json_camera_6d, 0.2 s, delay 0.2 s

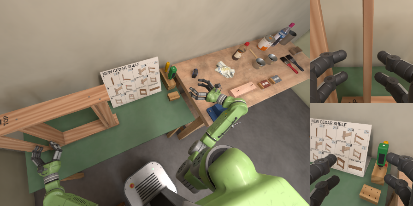R 249 -98 855, -71 -48 52, 69 -61 39, 71, tips 18 -44 147, 18 44 147, -18 44 147, -18 -43 146. L -575 230 744, -42 -85 33, 90 -32 31, 44, tips 18 31 147, 18 -30 147, -18 -29 146, -18 29 146. Base. Camera 1035, 11 -43 -90
{"right": {"position": [0.249, -0.098, 0.855], "rotation": [-0.131, -0.632, -0.764, 0.689, -0.612, 0.387], "gripper": 0.071, "thumb": [0.018, -0.044, 0.147], "index": [0.018, 0.044, 0.147], "middle": [-0.018, 0.044, 0.147], "ring": [-0.018, -0.043, 0.146]}, "left": {"position": [-0.575, 0.230, 0.744], "rotation": [0.156, -0.427, -0.891, 0.896, -0.319, 0.310], "gripper": 0.044, "thumb": [0.018, 0.031, 0.147], "index": [0.018, -0.030, 0.147], "middle": [-0.018, -0.029, 0.146], "ring": [-0.018, 0.029, 0.146]}, "base": [0.000, 0.000, 0.000]}

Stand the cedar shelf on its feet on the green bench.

{"right": {"position": [0.249, -0.098, 0.855], "rotation": [-0.131, -0.632, -0.764, 0.689, -0.612, 0.388], "gripper": 0.072, "thumb": [0.018, -0.044, 0.147], "index": [0.018, 0.044, 0.147], "middle": [-0.018, 0.044, 0.147], "ring": [-0.018, -0.044, 0.146]}, "left": {"position": [-0.564, 0.215, 0.743], "rotation": [0.118, -0.432, -0.894, 0.900, -0.333, 0.280], "gripper": 0.042, "thumb": [0.018, 0.029, 0.147], "index": [0.018, -0.029, 0.147], "middle": [-0.018, -0.029, 0.147], "ring": [-0.018, 0.029, 0.146]}, "base": [0.000, 0.000, 0.000]}
